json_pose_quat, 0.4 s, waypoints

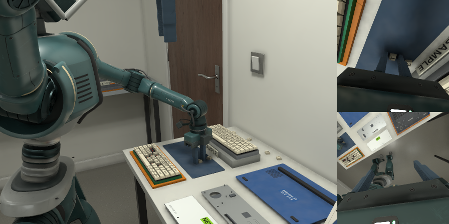R 330 -254 552, 0 0 -100, 0 -100 0, 110. L 474 262 14, 0 0 -100, 82 57 0, 28. Base. Camera 276 -852 599, 8 94 -32, 99 -10 -6
{"right": {"position": [0.330, -0.254, 0.552], "rotation": [0.000, -1.000, 0.000, 0.000], "gripper": 0.110}, "left": {"position": [0.474, 0.262, 0.014], "rotation": [0.001, 0.466, 0.885, 0.000], "gripper": 0.028}, "base": [0.000, 0.000, 0.000]}

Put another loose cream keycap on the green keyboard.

{"right": {"position": [0.330, -0.254, 0.551]}, "left": {"position": [0.474, 0.262, 0.015], "rotation": [0.001, 0.462, 0.887, 0.000], "gripper": 0.009}}
